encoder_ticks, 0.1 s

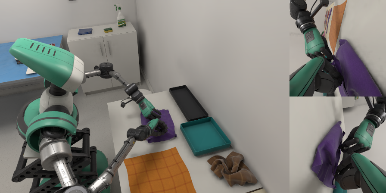R joints 83 75 -67 125 63 -34 -36, 594 -183 35, 71 -10 -69, 19 98 5, 0, tips 13 48 121, 19 56 126, 3 53 124, -12 49 122, -28 50 109. L joints 97 33 -80 108 57 -44 -24, 592 -72 33, 64 -9 -77, 6 100 -7, 0, tips 14 -44 123, 21 -48 125, 6 -49 126, -12 -47 122, -27 -49 109. Torso joints 87. Base. Camera 391 -791 802, 15 77 -63, 97 -24 -5
2988,2899,1282,3469,2770,1665,1637,0,13,48,121,19,56,126,3,53,124,-12,49,122,-28,50,109,3150,2421,1134,3275,2700,1549,1775,0,14,-44,123,21,-48,125,6,-49,126,-12,-47,122,-27,-49,109,87,0,0,2048

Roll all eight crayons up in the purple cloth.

2994,2893,1281,3457,2804,1648,1619,0,18,66,112,19,39,119,4,48,122,-12,50,122,-28,50,109,3146,2410,1131,3248,2706,1561,1757,0,18,-68,111,19,-32,117,5,-40,121,-12,-47,122,-27,-49,109,87,0,0,2048
